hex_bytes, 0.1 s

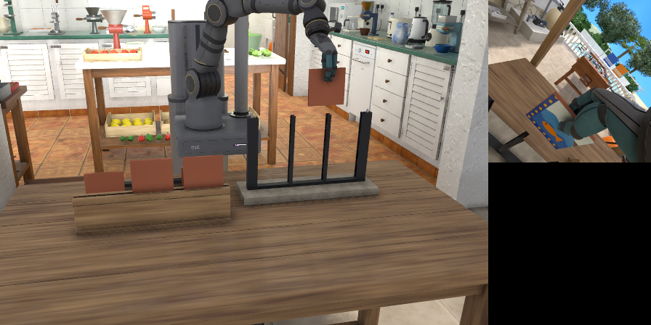R 222 217 1206, 1 100 -5, 20 -5 -98, 3, tips 14 30 104, 20 47 106, 6 46 105. Base. Camera 1339, 0 36 93, 100 -1 0

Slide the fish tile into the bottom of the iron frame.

8A67E3809800800800FFF800800800800800800800800800800800800
